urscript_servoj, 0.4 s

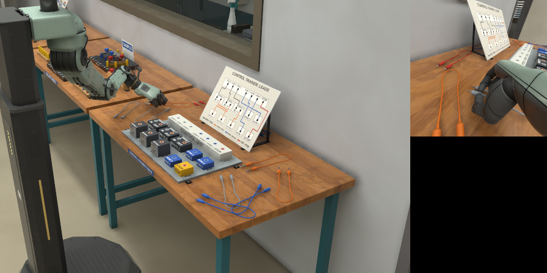R joints -51 46 43 -50 -89 130, 670 429 28, 49 11 -86, 36 -93 9, 0, tips 23 47 128, 24 72 130, 8 54 76, -14 52 67. Torso joints 535. Base. Camera -450 -1848 1078, 47 76 -44, 85 -52 1
servoj([-0.8865, 0.8107, 0.7487, -0.8789, -1.5482, 2.2650])
rq_move(255)
set_thumb([0.023, 0.047, 0.128])
set_index([0.024, 0.072, 0.130])
set_middle([0.008, 0.054, 0.076])
set_ring([-0.014, 0.052, 0.067])
set_torso([0.535])
set_base([0.000, 0.000, 0.0000])

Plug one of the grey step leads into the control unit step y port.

servoj([-0.8860, 0.8129, 0.7252, -0.8798, -1.5340, 2.2812])
set_thumb([0.023, 0.051, 0.126])
set_index([0.024, 0.068, 0.128])
set_middle([0.008, 0.054, 0.077])
set_ring([-0.014, 0.051, 0.068])
